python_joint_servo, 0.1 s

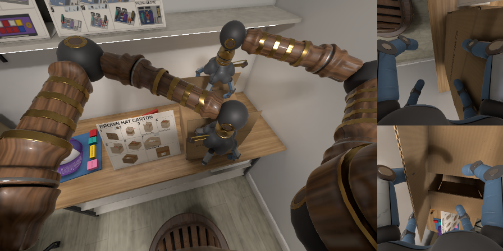R joints 56 91 -81 118 80 -88 -76, 681 -244 417, 31 2 -95, -71 67 -21, 129, tips 0 -74 180, 75 0 179, 0 75 179, -79 -3 179. L joints -2 100 -100 121 81 -82 -11, 410 -188 310, 22 -3 -97, 69 71 13, 130, tips 0 75 179, 75 0 179, 0 -75 179, -69 -3 178. Torso joints 415. Base. Camera 110 -17 873, 61 -11 -78, -18 -98 0
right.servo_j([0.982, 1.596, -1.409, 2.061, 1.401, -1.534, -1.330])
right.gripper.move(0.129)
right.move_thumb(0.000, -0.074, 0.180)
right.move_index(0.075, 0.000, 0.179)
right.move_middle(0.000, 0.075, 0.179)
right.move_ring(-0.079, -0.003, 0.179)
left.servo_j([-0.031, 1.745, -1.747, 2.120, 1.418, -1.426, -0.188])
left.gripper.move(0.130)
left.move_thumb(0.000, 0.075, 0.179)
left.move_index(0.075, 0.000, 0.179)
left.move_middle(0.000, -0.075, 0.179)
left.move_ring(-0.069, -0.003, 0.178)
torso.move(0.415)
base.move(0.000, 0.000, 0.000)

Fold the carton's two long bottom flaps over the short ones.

right.servo_j([0.973, 1.591, -1.414, 2.048, 1.400, -1.532, -1.342])
right.gripper.move(0.108)
right.move_thumb(0.000, -0.059, 0.178)
right.move_index(0.075, -0.001, 0.179)
right.move_ring(-0.062, 0.015, 0.177)
left.servo_j([-0.032, 1.739, -1.734, 2.098, 1.451, -1.437, -0.184])
left.gripper.move(0.133)
left.move_thumb(0.000, 0.079, 0.179)
left.move_index(0.074, 0.000, 0.179)
left.move_ring(-0.096, 0.014, 0.174)
base.move(0.000, 0.000, 0.001)
